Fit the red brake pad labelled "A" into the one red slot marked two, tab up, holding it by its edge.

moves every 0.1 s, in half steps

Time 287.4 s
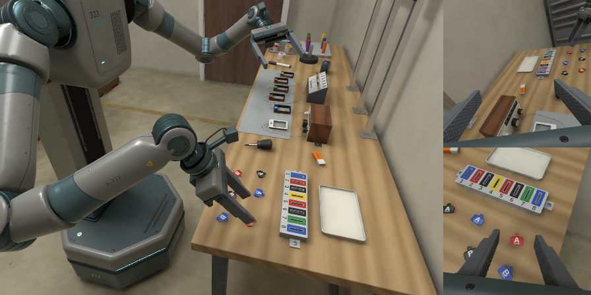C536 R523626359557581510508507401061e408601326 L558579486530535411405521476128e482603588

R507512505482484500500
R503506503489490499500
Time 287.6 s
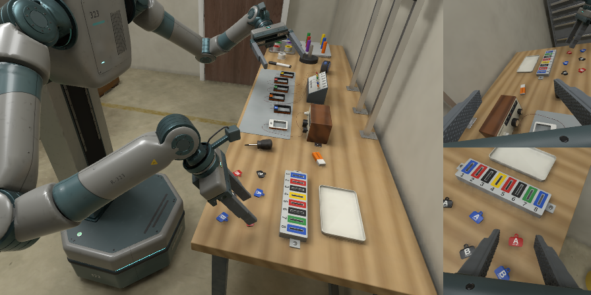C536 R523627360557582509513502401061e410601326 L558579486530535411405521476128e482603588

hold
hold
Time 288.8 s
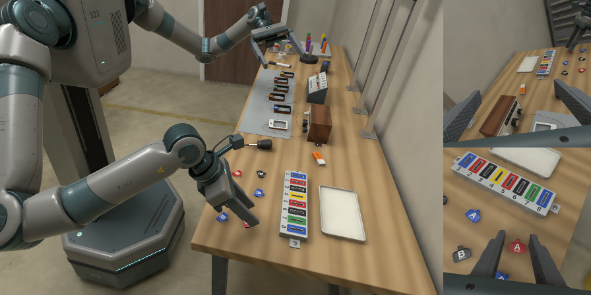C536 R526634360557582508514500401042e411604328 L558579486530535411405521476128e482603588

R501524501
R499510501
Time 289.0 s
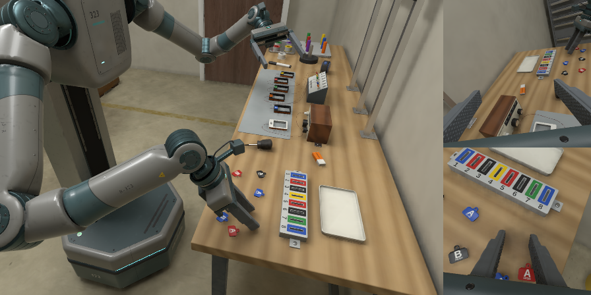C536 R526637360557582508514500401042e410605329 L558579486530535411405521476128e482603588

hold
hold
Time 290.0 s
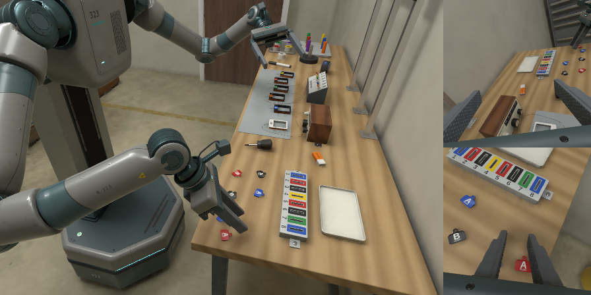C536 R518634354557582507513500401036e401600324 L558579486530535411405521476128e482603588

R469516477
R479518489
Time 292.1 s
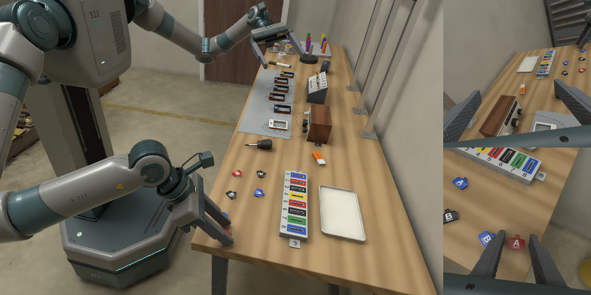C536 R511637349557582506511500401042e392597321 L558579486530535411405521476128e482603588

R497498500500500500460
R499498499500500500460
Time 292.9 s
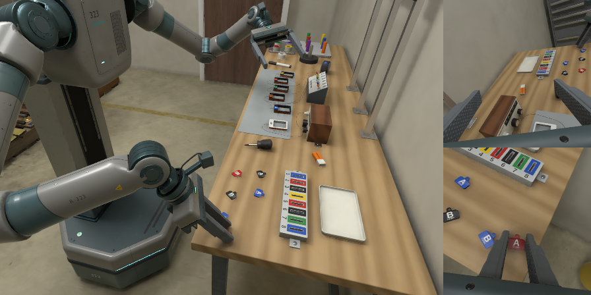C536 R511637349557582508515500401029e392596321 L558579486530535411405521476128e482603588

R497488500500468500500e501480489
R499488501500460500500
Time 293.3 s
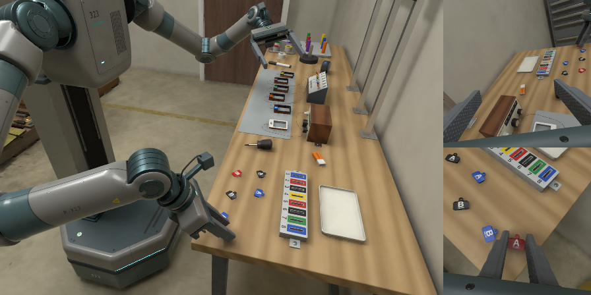C536 R511635350553582522538500408029e392592318 L558579486530535411405521476128e482603588

R497494503500454500500
R497496503500454500500
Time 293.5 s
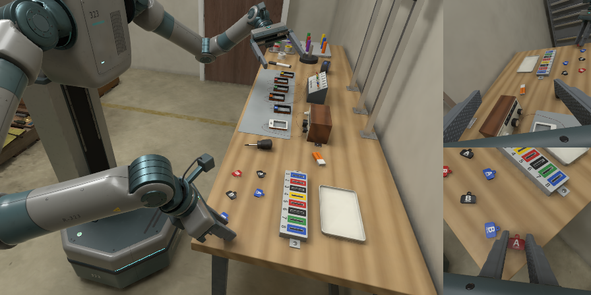C536 R511635350549582529551500414029e393590317 L558579486530535411405521476128e482603588

R498496504500452500500
R498498504501452499500
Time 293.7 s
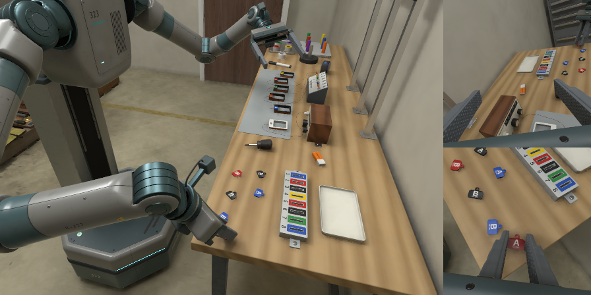C536 R510635350544582536563500422029e396590317 L558579486530535411405521476128e482603588

R497498503500452500500
R496498501500454500500
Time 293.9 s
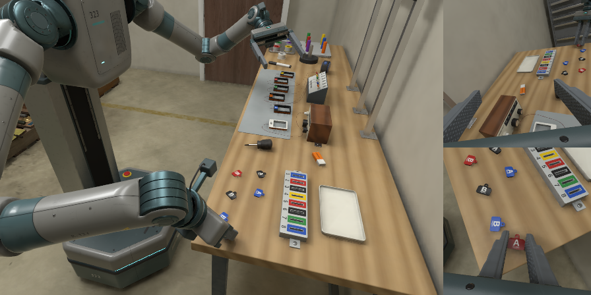C536 R510635350539582542573500432029e399590318 L558579486530535412405521476128e482603588

R497498503500454500500
R497502503500454500500
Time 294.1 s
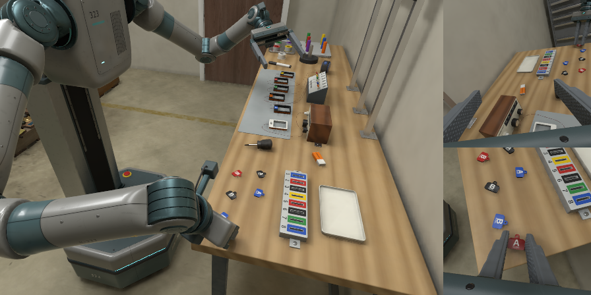C536 R510635350533582547582500443029e403590318 L558579486530535412405521476128e482603588

R499502501499454499500
R499504501497458500500
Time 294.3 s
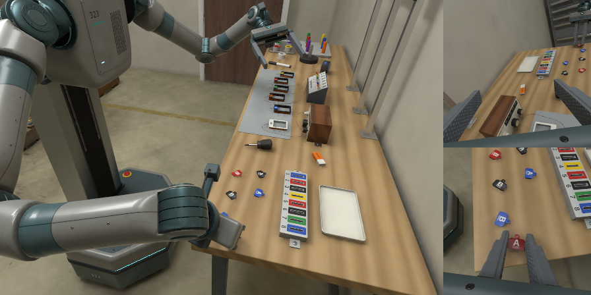C536 R510636350526582551589500455029e407590319 L558579486530535412405521476128e482603588

R497506503499464501500
R497506503499472501500
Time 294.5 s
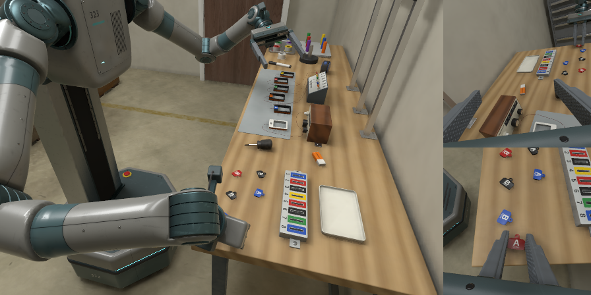C536 R510636350520582554594500465029e411591320 L558579486530535412405521476128e482603588

R496504501500480500500
hold
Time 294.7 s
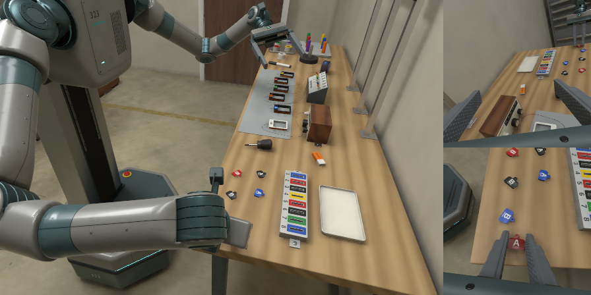C536 R510637350517582555596500470029e414591321 L558579486530535411405521476128e482603588

R499500501
R499500501500498500500
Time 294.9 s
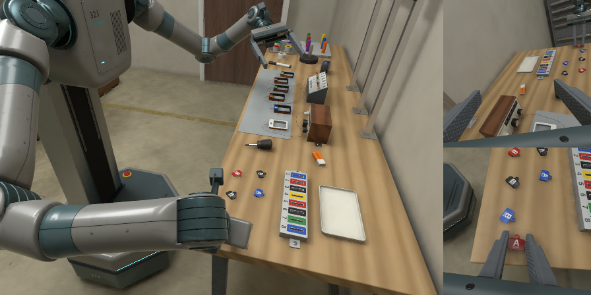C536 R510637350516582555596500471029e414591321 L558579486530535411405521476128e482603589

hold
hold
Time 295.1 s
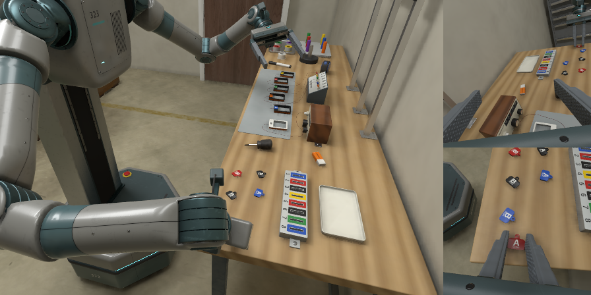C536 R510637350516582555596500472029e415591321 L558579486530535411405521476128e482603589

R499498501500500500513
hold
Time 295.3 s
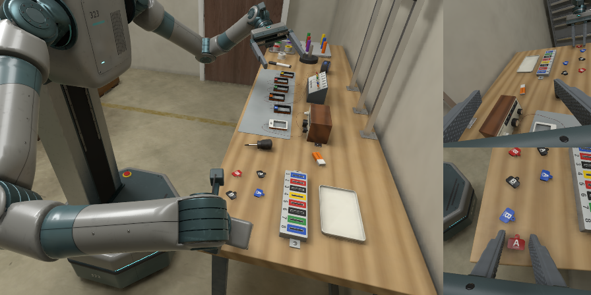C536 R510637350516582555596500472042e415591321 L558579486530535411405521476128e482603589

hold
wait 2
R499494501491500502500
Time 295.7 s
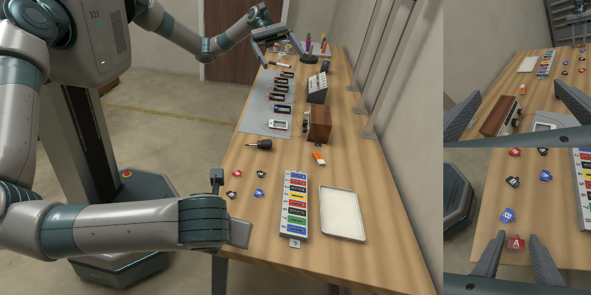C536 R510637350516582555596500472042e415591321 L558579486530535411405521476128e482603588

R499492501480500505500
R500490500470500508500
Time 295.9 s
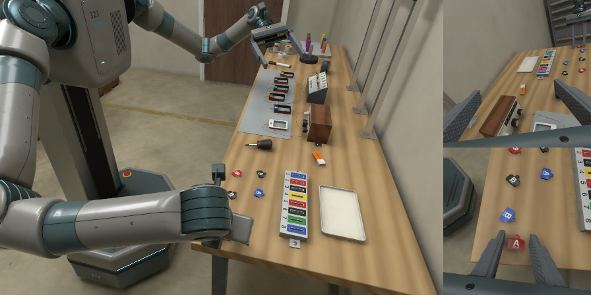C536 R510636350515586549596500472042e415590321 L558579485530535411405521476128e482603588

R499490499461500511500
R499490499458500513500
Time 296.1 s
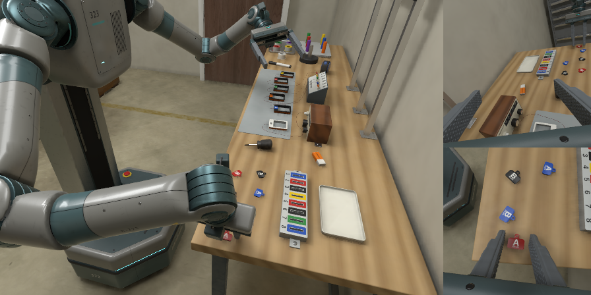C536 R510636350512591539596500472042e417588321 L558579486530535411405521476128e482603588

R497490500455500513500
R499490499455500513500
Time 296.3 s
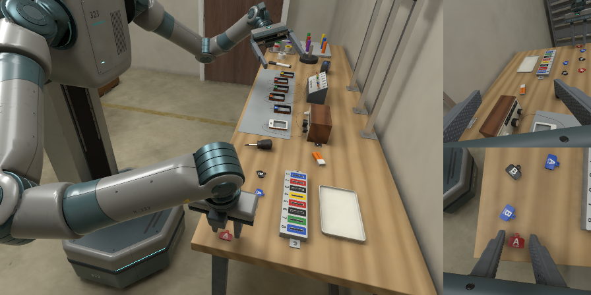C536 R510635350508596526596500472042e421587321 L558579486530535411405521476128e482603588

R499490499455500513500
R499490499455500513500
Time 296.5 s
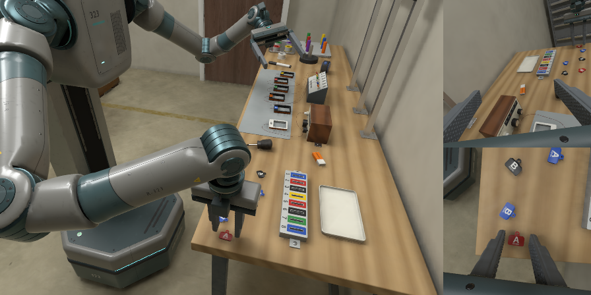C536 R510635350504599513596500472042e425585322 L558579486530535411405521476128e482603588

R497492500455500513500e559472512
R497494500455500513500e560456508
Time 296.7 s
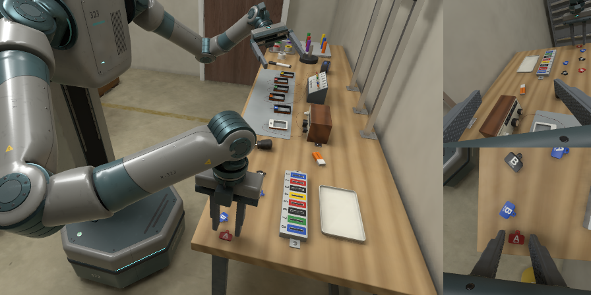C536 R510634350500600500596500472042e429584323 L558579486530535411405521476128e482603589

R499494499455500513500e565444507
R497496497455500513500e567448512
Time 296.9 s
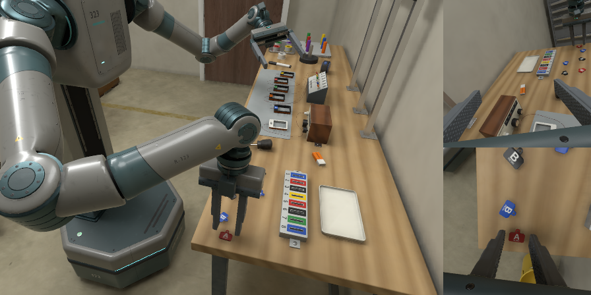C536 R510634350496599486596500472042e434579323 L558579486531535411405521476128e482603589

R497496497455500513500e570450518
R496496498457500515500e569452524
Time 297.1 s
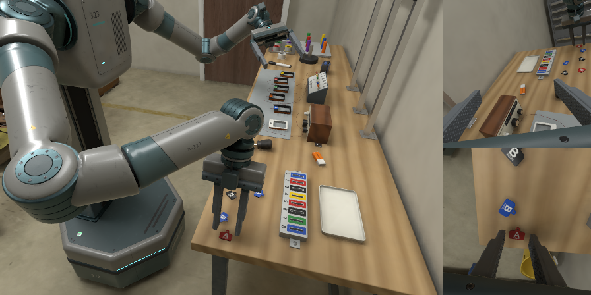C536 R510634349492596473596500472042e440575324 L558579486530535411405521476128e482603589

R497496500457500515500e572454530
R497498497455502513500e574454535
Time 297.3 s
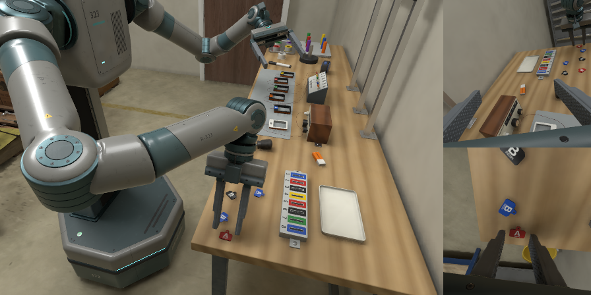C536 R510634349488591460596500472042e446571327 L558579486530535411405521476128e482603589

R497500497455500513500e577456541
R497500497455500513500e578458548
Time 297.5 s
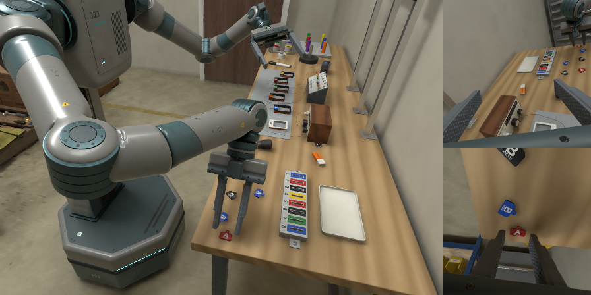C536 R509634349485584448596500472042e452567330 L558579486531535411405521476128e482603589

R499500499457500515500e579460556
R499502499457500515500e576468561
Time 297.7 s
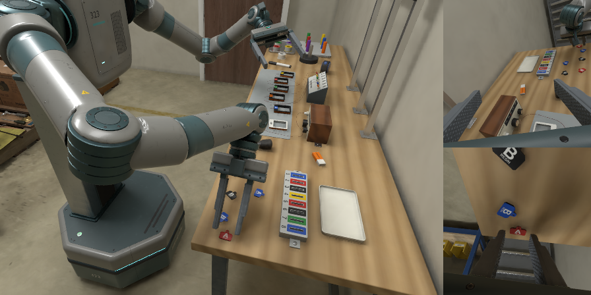C536 R509634349481576438596500471042e459563334 L558579486531535411405521476128e482603589

R497504500457500515500e578470570
R497504500455500513500e576472577
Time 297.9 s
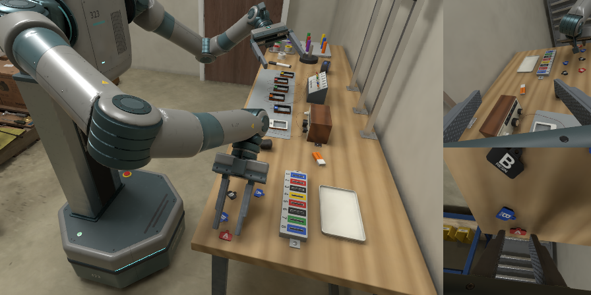C536 R509635349478566428596501472042e466560340 L558579486531535411405521476128e482603589

R497504500457500512500e577472584
R499502499463500509500e568478579
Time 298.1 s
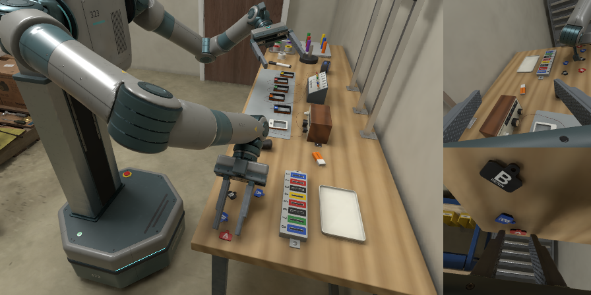C536 R509636349476555420596500471042e472558347 L558579486531535411405521476128e482603589

R499502499470500508500e554488570
R499500499478500506500
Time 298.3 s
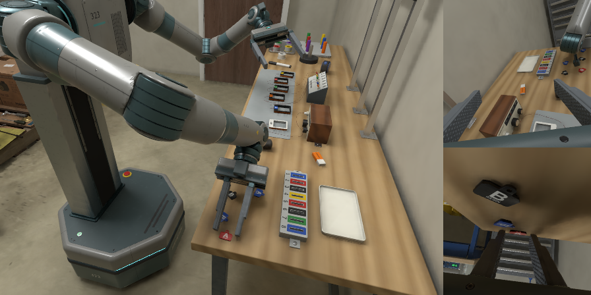C536 R509636348475547415596500471042e477556353 L558579486530535411405521476128e482603589

R500500500486500505500e525500540
R497502500491500502500
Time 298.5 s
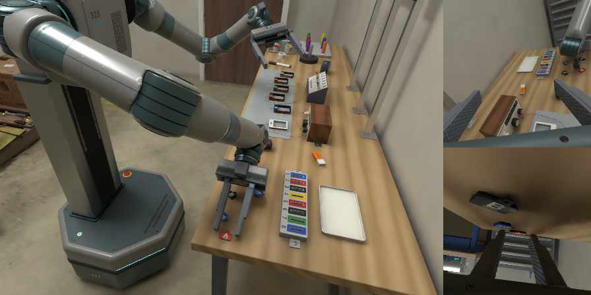C536 R509636348474543413596500471042e479556356 L558579486530535411405521476128e482603589

hold
hold
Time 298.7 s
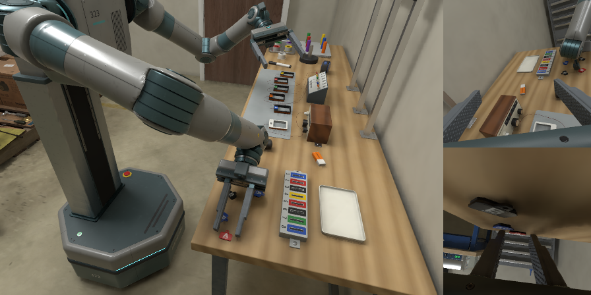C536 R509636348474542413596500471042e480556358 L558579486530535411405521476128e482603589

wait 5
R497500500
hold
hold
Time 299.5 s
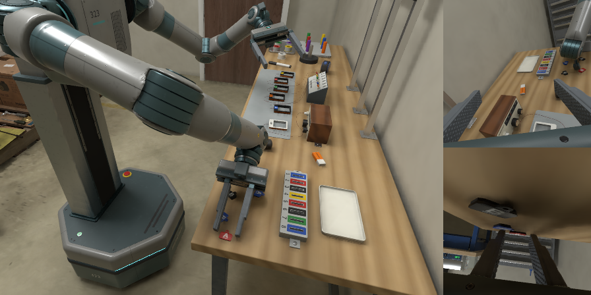C536 R509636349474542413596500471042e480556358 L558579486530535411405521476128e482603589

R496500496e504496504
Re505490506
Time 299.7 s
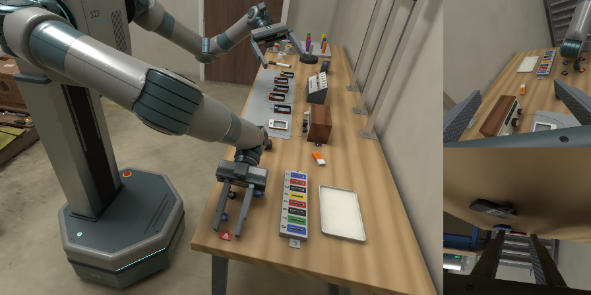C536 R509636348474542413596500471042e480556358 L558579486530535411405521476128e482603589

R498500494
hold
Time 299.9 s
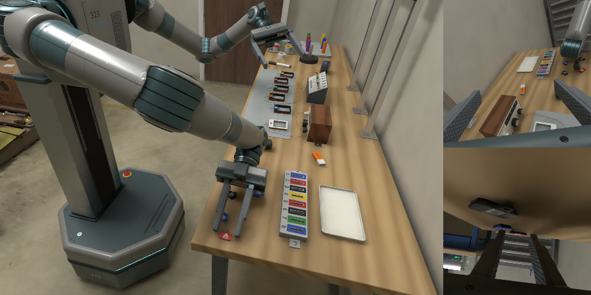C536 R509636348474542413596500472042e481555358 L558579486530535411405521476128e482603589

hold
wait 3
R496500496
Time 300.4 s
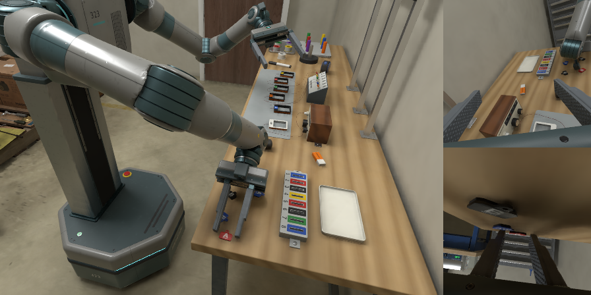C536 R509636348474542413596500471042e481555358 L558579486530535411405521476128e482603589

hold
hold
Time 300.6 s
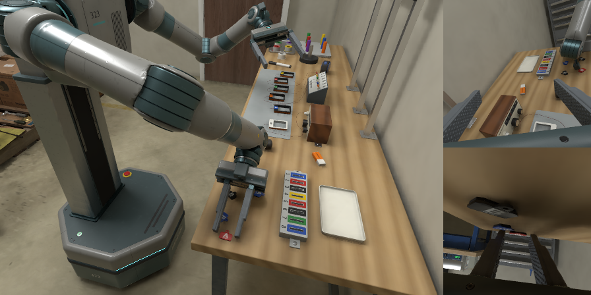C536 R509636348474542413596500471042e481555358 L558579486530535411405521476128e482603589

R497502497500500500460
R497502497500500500460
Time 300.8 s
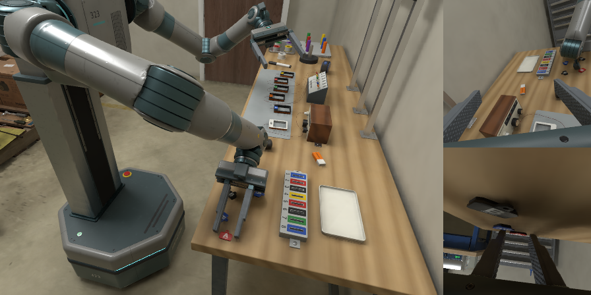C536 R509636348474542413596500471029e481555358 L558579486530535411405521476128e482603589

R497502497500500500460
hold
R499496499506500498500
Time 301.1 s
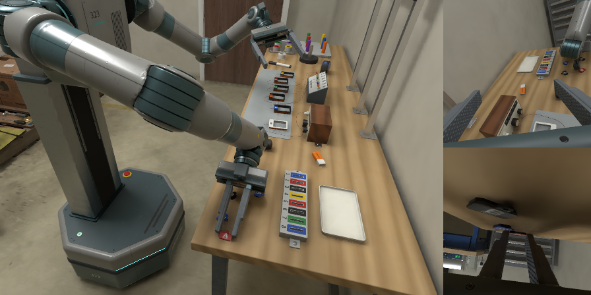C536 R509636348474542413596500471029e481555358 L558579486530535411405521476128e482603589

R499484499513500496500
R504470502523498493500
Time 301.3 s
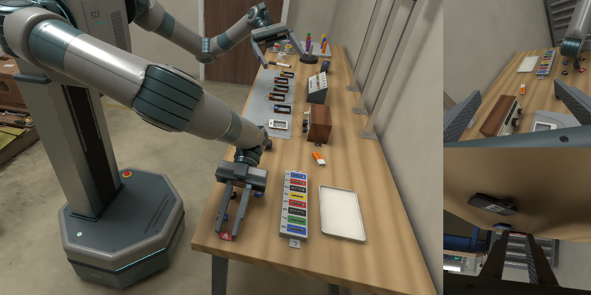C536 R509636348474544414596500471029e480554357 L558579486530535411405521476128e482603589

R511456506532498490500
R520450517538498488500
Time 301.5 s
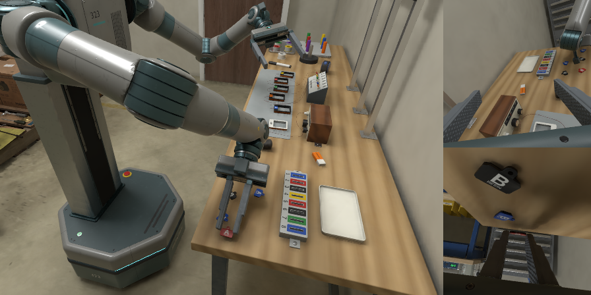C536 R510633348476552418596500472029e478549352 L558579486530535411405521476128e482603589

R530452524542500487500
R539458532543500488500
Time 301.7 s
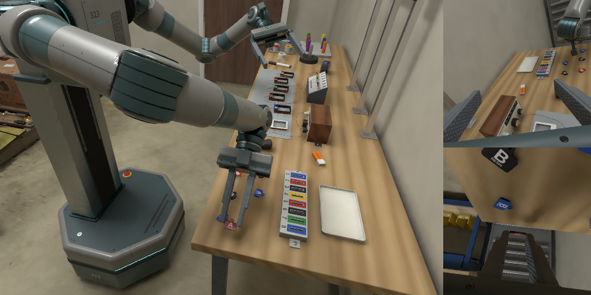C536 R512628350479563425596500473029e475544348 L558579486530535411405521476128e482603589

R549464537543498488500e482462476
R556468544543498488500e485466484
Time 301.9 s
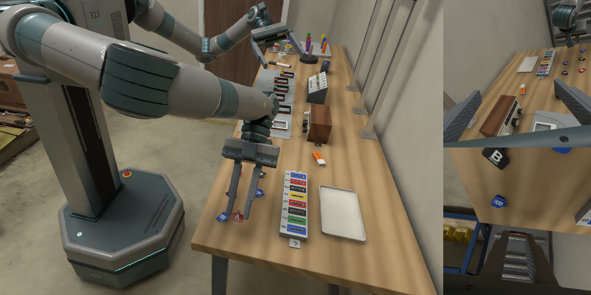C536 R516625353481573434596500473029e473540345 L558579486530535411405521476128e482603589

R561474550543498485500
R566480556543498485500
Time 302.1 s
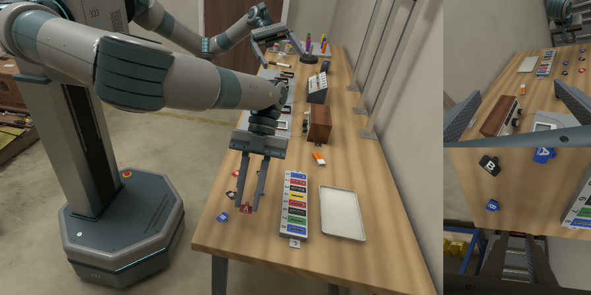C536 R522623358484581444596500473029e472538344 L558579486530535411405521476128e482603589

R570484558545498487500
R572490559545498487500
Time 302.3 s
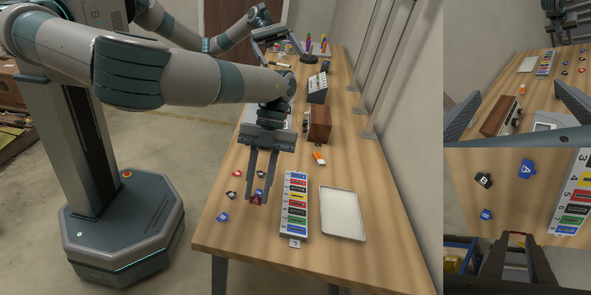C536 R528621363488588455596500474029e471537344 L558579486530535411405521476128e482603589

R573494561545498487500
R573500561545498487500
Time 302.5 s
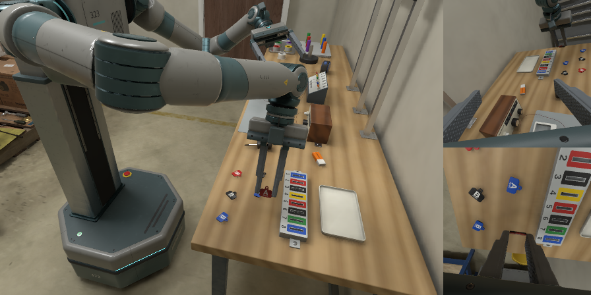C536 R534621368491594467597501474029e471538344 L558579486530535411405521476128e482603589

R573502561542498487500
R572506559542498487500
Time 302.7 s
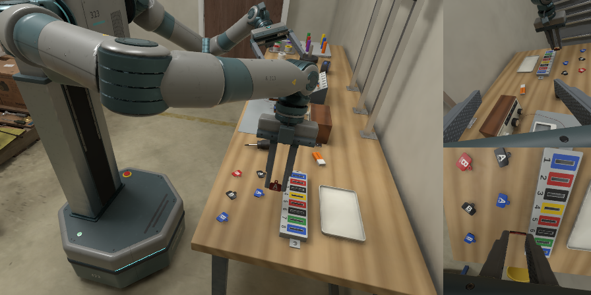C536 R541621373494598480597501475029e472540345 L558579486530535411405521476128e482603589

R568508558543498485500e511530512
R562510555545498487500e505532509
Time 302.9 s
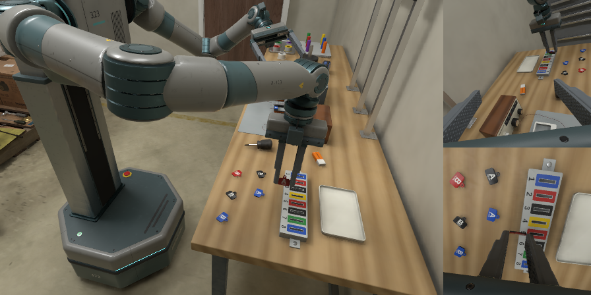C536 R547622379497600492597501475029e473543346 L558579486530535411405521476128e482603589

R555514550545498487500
R549516542545498487500
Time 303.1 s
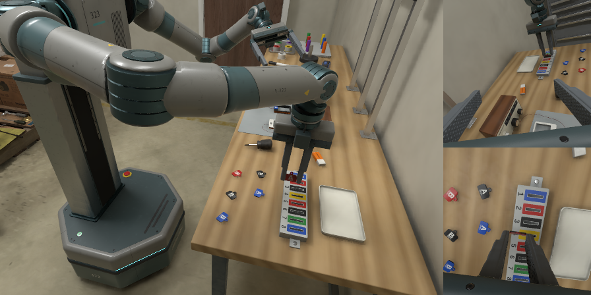C536 R553623383501600506597501476029e474545346 L558579486530535411405521476128e482603589

R540518536543498488500
R531516526540498488500
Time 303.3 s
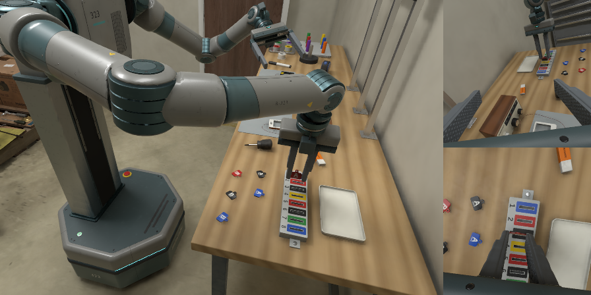C536 R557624387504598519597500477029e473550346 L558579486530535411405521476128e482603589

R522516518537500491500
R512514511530500492500
